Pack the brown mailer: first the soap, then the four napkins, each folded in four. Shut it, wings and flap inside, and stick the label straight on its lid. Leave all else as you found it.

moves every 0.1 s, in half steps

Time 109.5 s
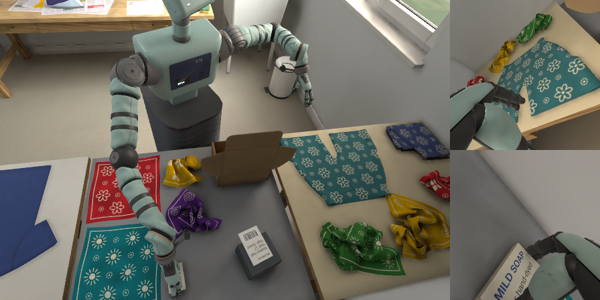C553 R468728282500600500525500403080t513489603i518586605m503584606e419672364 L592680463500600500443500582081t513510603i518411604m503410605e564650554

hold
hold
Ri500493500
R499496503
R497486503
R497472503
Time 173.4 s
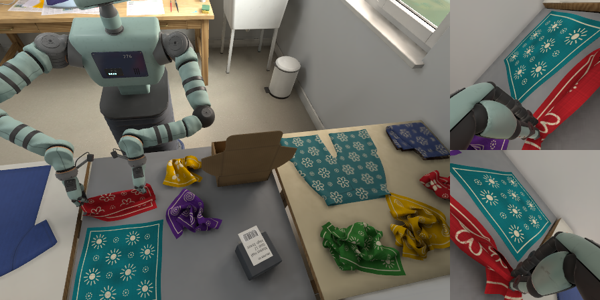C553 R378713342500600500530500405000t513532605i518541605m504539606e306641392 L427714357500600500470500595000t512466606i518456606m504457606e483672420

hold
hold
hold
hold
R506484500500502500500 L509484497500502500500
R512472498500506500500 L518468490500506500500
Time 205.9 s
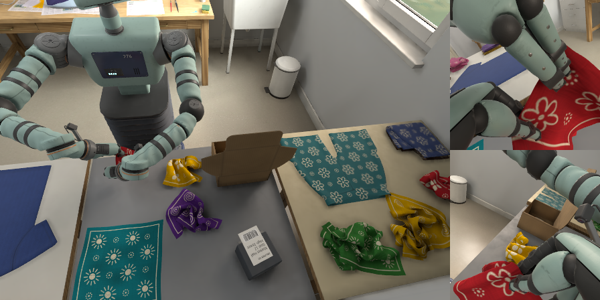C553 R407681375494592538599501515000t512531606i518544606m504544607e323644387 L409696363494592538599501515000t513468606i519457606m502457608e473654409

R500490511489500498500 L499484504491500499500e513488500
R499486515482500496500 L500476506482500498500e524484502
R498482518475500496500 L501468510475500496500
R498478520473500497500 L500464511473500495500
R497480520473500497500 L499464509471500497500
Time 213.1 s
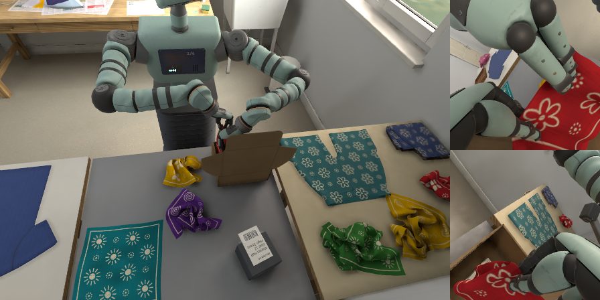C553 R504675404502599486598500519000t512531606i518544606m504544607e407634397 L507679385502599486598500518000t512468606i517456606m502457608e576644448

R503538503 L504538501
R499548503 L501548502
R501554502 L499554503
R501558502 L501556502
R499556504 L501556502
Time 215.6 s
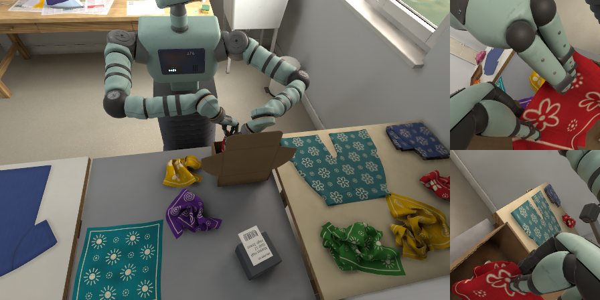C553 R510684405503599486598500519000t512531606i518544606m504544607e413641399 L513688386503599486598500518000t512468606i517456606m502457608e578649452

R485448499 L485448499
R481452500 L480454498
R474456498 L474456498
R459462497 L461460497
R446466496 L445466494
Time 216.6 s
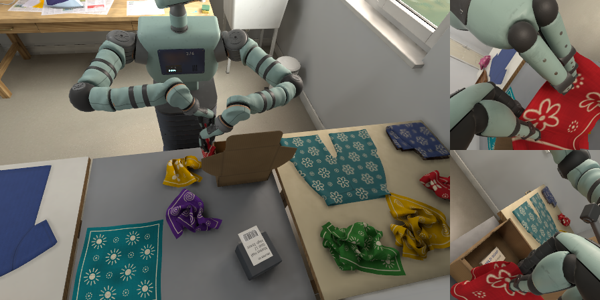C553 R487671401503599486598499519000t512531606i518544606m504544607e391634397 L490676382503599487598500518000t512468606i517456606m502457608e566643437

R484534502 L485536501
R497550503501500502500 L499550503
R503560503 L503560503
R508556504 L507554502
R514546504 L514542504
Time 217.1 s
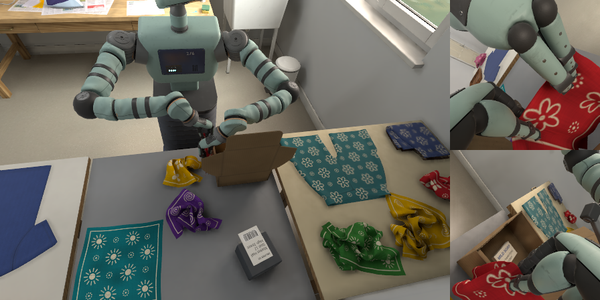C553 R486686401502599487598500519000t512531606i518544606m504544607e390643398 L489690382502599487598500518000t512468606i517456606m502457608e565651438

R530536508 L532532508
R546530511 L548526511
R555528512 L553522511
R555528512 L552522509
R552528509 L545522508
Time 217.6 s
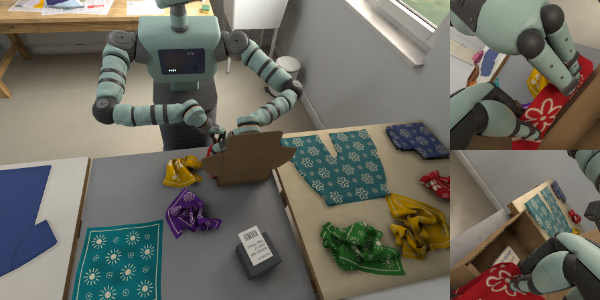C553 R500696403502599487598501519000t512531606i518544606m504544607e402649398 L502698385502599486598500518000t512468606i517456606m502457608e572655446

R548530509 L537522508
R546530509 L534522507
R546528509 L536522506
R546530509 L537524508
R544530510 L535524509
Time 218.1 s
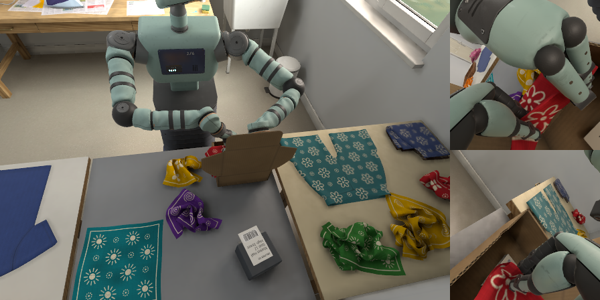C553 R513705405502599487598501519000t512531606i518544606m504544607e415655402 L513706386502599486598500518000t512468606i517456606m502457608e576658453

R534524507 L530518507
R524516507 L520512503
R510508505 L510506503
hold
hold
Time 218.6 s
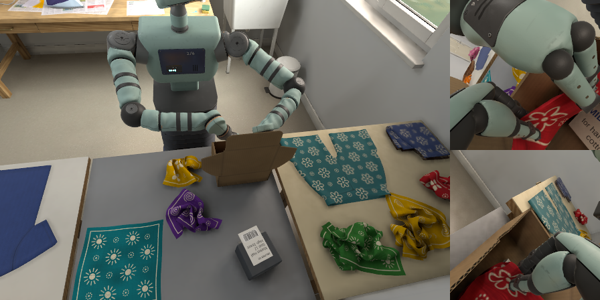C553 R518709406502599486598500519000t512531606i518544606m504543607e421658404 L517709387502599486598500518000t512468606i517456606m502457608e578659456

hold
hold
hold
L496496499
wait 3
R503502503501500502500 L503500501499500503500
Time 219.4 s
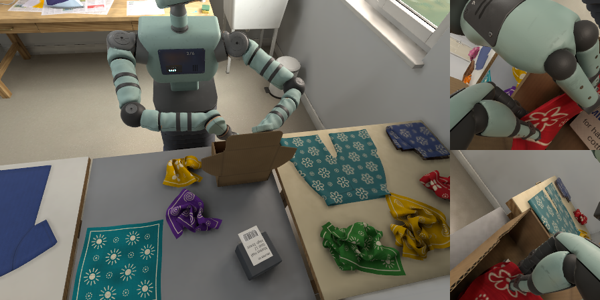C553 R517709406502599486598500519000t512531606i518544606m504543607e421658404 L517709387503599486598500518000t512468606i517456606m502457608e577659456

R510506505499500504500 L511504502499500504500
R519512506498500507500 L521510505500500506500
R525516506498500507500 L525516506498500507500
R526518508499500509500 L525518506498500507500
R524520509497500510500 L525518504499500509500
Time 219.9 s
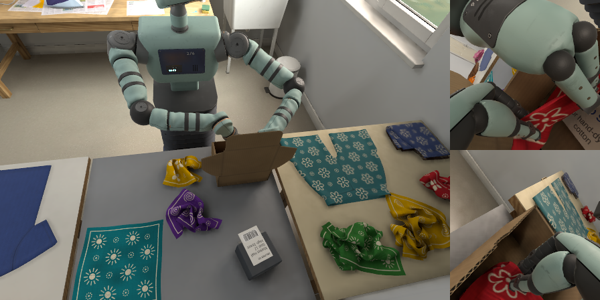C553 R523713407496599486598507519000t512531606i518544606m504543607e430658408 L522713388496599485598506518000t512468606i517456606m502457608e579662461

R525518506497500510500 L525520504498498511500
R526518508498500511500e552492526 L524520507498500511500
R526518508498500513500e557482531 L525520506498500513500
R524516507496500514500e559480535 L523520505498500513500
R519512506496500512500e550484533 L518516504498500511500
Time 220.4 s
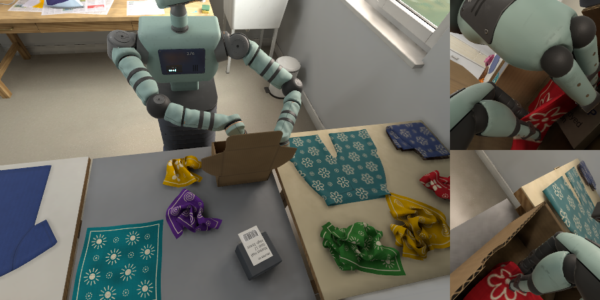C553 R530719408484597484597518519000t512531606i518544606m504543607e443655415 L529719389484597484597519518000t512468606i517456606m502457608e579667466

R512506504497500510500e538492529 L512512504499500509500
R505500502e521498518
Re507500508 L498498501
hold
hold
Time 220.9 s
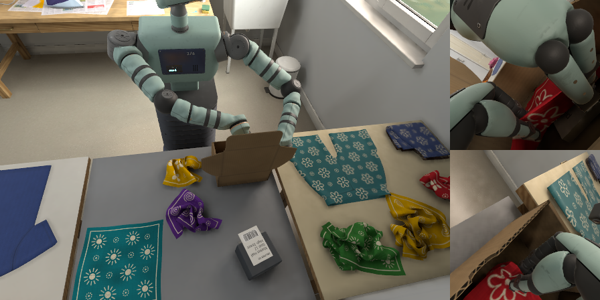C553 R532720408480597483596523518000t512531606i518544606m504543607e448654419 L531721389480597483596523518000t512468606i517456606m502457608e579669467

hold
hold
hold
R495496504
hold
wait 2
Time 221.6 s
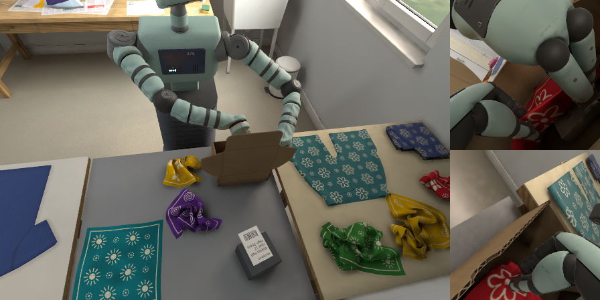C553 R532720409480596483596523518000t512531606i518544606m504543607e448654418 L531721389481597483596522518000t512468606i517456606m502457608e579669467

R499496503501500497500t501514496i499494498m500495497 L501496502499500498500t501484495i500509497m501506496
R501496502501500496500t501504498i500502499m500503498e500496500 L503496501501500496500t501496498i501499499m501496498
R501498502500500494500t501493499i500510500m500513500e499492498 L503496501500500494500t500509499i501488500m501487498
R501496502500500494500t501489498i500512499m500513499e499494496 L503496503500500494500t500513498i500484499m501484498
R499496503500500494500t500487499i500513499m500512499e497500497 L503496503500500494500t500514498i500487498m501486499
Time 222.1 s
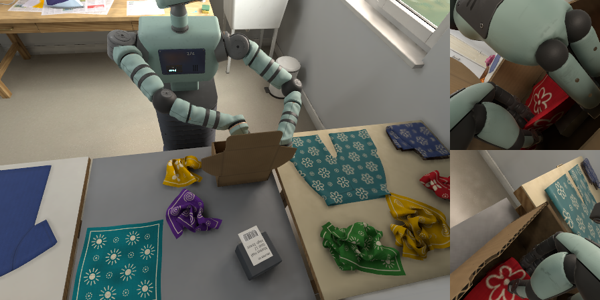C553 R533720409484597483596519518011t513528605i518551606m503553606e447653417 L532721389484597483597519518012t513473605i518449606m503448606e579668467

R499498503502500493500t500492500i500507500m500505499 L501496504501500496500t500509499i500491499
R499498503t500497500 L501494504501500496500m500497500
R501496502501500496500 L503496503502500493500t500501500
R501496504500500494500i500499500 L505496502502500493500
R499496503500500494500 L503496501501500496500
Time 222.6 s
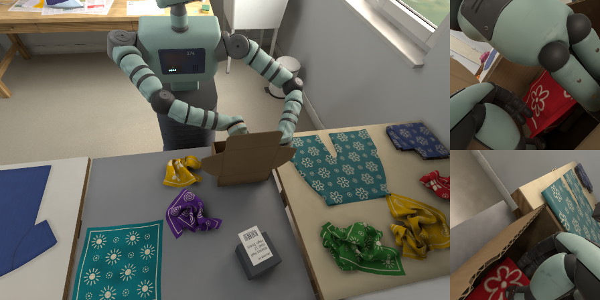C553 R534720409490598484597513519024t513521604i517558606m503558605e446653416 L534721390490598484597513518029t513481604i518440605m504440605e580666467

R498496501 L501496502
L499496503499500498500
hold
hold
R501490504501500496500 L505490502501500496500
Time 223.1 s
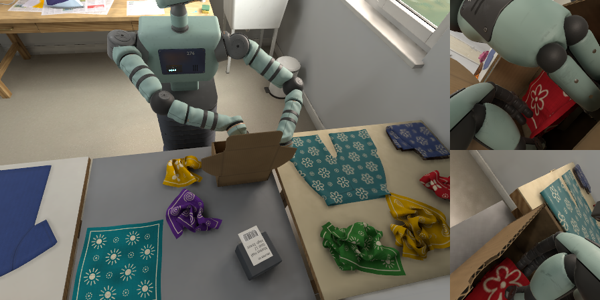C553 R534720409491598484598512519024t513521604i517557606m503558605e445654416 L534721390491598484598512518029t513481604i518440605m504440605e580666467

R506482504503500490500 L514482504501500491500
R504470505502500487500 L519470506502500489500
R501462504502500487500 L521462505502500487500
R497456503502500489500 L515454507502500489500
R491454505e487466481 L512450509502500493500
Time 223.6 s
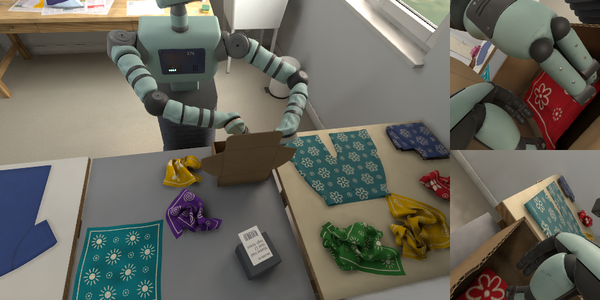C553 R535711410501599486598502519024t513521604i517557606m503558605e441651412 L540712391501599486598501519029t513481604i518440605m504440605e583658467

R489452506501500496500e490460482 L510450509e511464502
R487454507 L507454508501500497500
R480458503 L506456506
R471460502 L505460507
R462462501 L505462507
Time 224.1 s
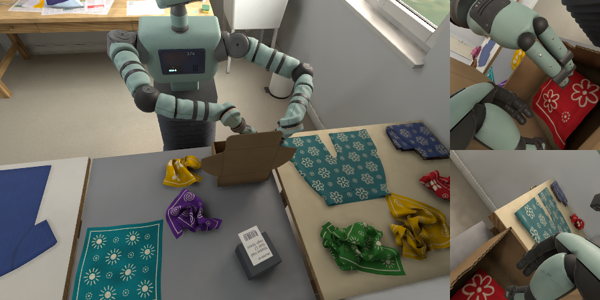C553 R530700410503599486598500519024t513521604i517557606m503558605e436641407 L542700393503599487598500519029t513481604i518440605m504440605e586650469

R458466500 L504464505
R462472501 L502472506
R470480500 L501480504
R483488500
L499494503
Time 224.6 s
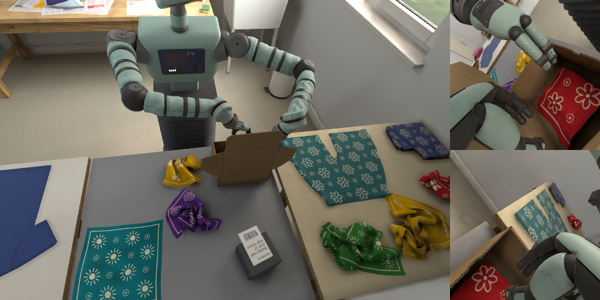C553 R523695410503599486598500519024t513521604i517557606m503558605e428636403 L543695393503599487598500519029t513481604i518440605m504440605e586647470

hold
hold
R481498500502508499500t500498500i500503500m500503500 L491498505500494500500t500501500i500499500
R460498495502516499500t500497500 L484496508501486502500
R440496491504524499500 L475496509503476503500
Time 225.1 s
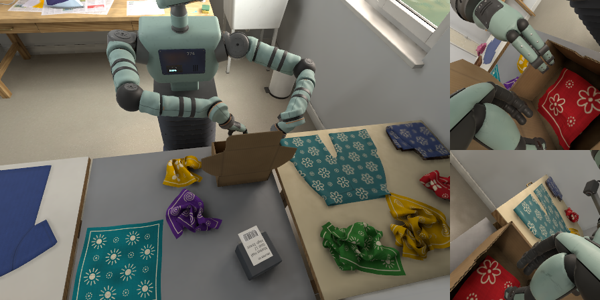C553 R519696409502599487599500513027t513519604i518559606m503560605e424635401 L542695394503599487597500523029t513482604i518440605m504440605e587646471

R428496487506532498500 L470496511505470502500
R423498487506534498500 L469496513505468502500
R425498486506534500500 L468496511505468502500
R428496487506534500500 L470496511506468504500
R430496486506534500500 L470498511506468504500
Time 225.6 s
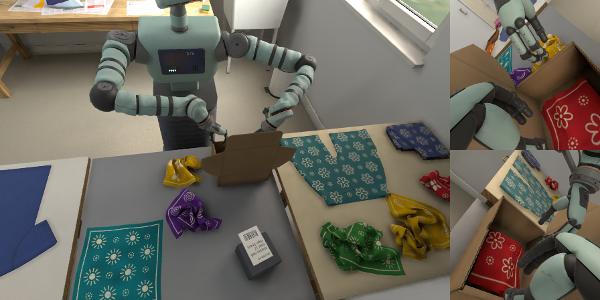C553 R498695404500600493598498478030t513518604i518560606m503561605e406633397 L533695397503600494584501554030t513482604i518439605m504440605e588643473

R430498486506536500500 L467498509503468503500
R432498488506536500500 L465496508503468503500
R435498489506534500500 L465494508505468502500
R437498488506534500500 L465498508506468504500
R440496487506534498500 L464498506505468502500
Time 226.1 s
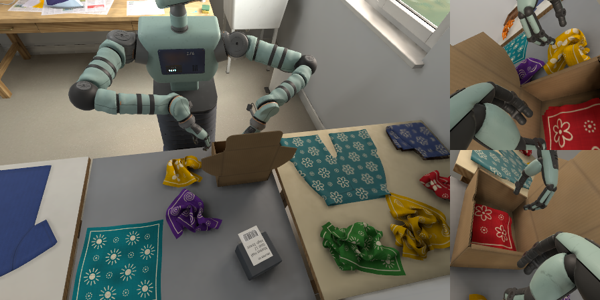C553 R480695400500600499585499447030t513518604i518560606m503561605e391633397 L524696399501600499564500577030t513482604i518439605m504440605e587642472

R441496489504534499500 L462496507505466502500
R444498490503534501500e464490506 L462496507503466501500
R445498489501534502500e470488506 L461496505500466500500
R446498491500536500500e471492508 L461498505500464500500
R448498491500536500500 L461498505500464500500
